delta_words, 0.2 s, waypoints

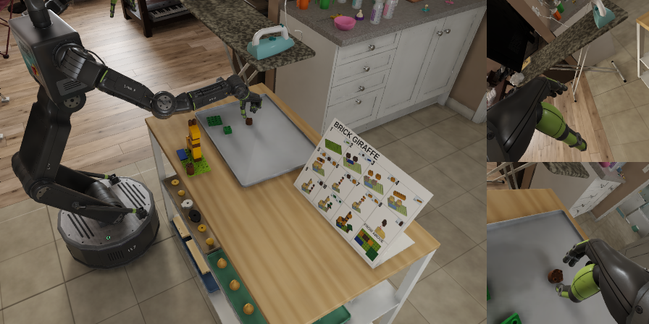R 24 1006 1383, 0 100 -2, 63 1 77, 42, tips 15 18 124, 24 75 126, 7 76 125, -10 40 66, -21 39 59. L -577 736 1828, 0 100 0, -76 0 -65, 96, tips 15 12 123, 21 -106 124, 4 -106 125, -13 -107 122, -28 -104 102. Base. Camera 1070, 0 69 73, 100 0 0

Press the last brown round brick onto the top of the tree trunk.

R left 1 up 2 cw 31 open 1t500499500i500500500m500500500r500500500l500500499 L near 1 tipaway 0 B500500499
